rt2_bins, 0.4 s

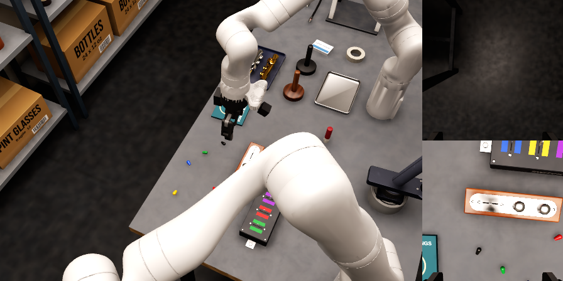R 460 4 163, 0 0 -100, 0 100 0, 85. L 459 612 246, 0 0 -100, 0 100 0, 85. Camera 244 704 1143, 22 -53 -82, -94 -35 -2

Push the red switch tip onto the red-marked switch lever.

0 127 127 128 129 140 117 0 128 121 126 125 126 112 119
